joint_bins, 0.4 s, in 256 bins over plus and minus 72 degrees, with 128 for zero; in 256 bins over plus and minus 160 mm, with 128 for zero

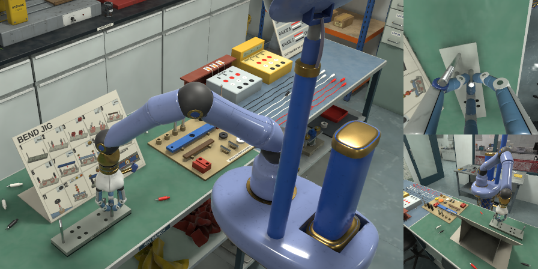R joints -64 48 -30 93 32 47 -120, 428 351 66, -1 1 -100, -76 65 1, 6, tips 0 -11 146, 11 6 146, -9 6 146. Torso joints 595. Base. Camera -541 1114 1218, 51 -64 -58, -75 -66 5

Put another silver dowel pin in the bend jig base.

128 128 128 128 128 128 128 41 128 111 132 147 138 135 110 139 135 128 128 128 128
